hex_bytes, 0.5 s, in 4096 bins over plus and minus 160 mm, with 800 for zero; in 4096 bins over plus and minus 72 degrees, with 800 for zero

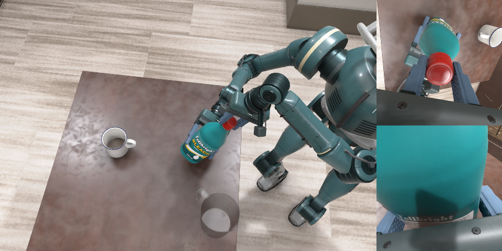R 66 1073 499, -50 24 -83, -83 -40 39, 82. L 146 916 509, -41 91 3, -90 -41 17, 34. Camera 1197, 2 88 48, 100 -3 0

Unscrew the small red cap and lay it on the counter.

80080080080080080053F8048007CE7FD7F9506FFF
